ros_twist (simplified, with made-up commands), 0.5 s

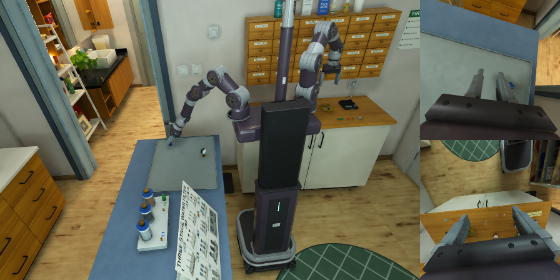R 303 -420 427, 0 0 -100, 0 100 0, 94. L 328 650 99, -2 63 -78, 100 2 -1, 30. Base. Camera -1105 427 1111, 81 -4 -59, -10 -99 -6

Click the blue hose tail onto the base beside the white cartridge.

right_twist: {linear: {x: -0.011, y: -0.012, z: -0.005}, angular: {x: 0.01, y: -0.01, z: 0.00}}
right_gripper: {position: 0.094}
left_twist: {linear: {x: -0.012, y: -0.010, z: 0.007}, angular: {x: 0.01, y: -0.01, z: 0.00}}
left_gripper: {position: 0.030}
cmd_vel: {linear: {x: 0.134, y: -0.011}, angular: {z: -0.003}}
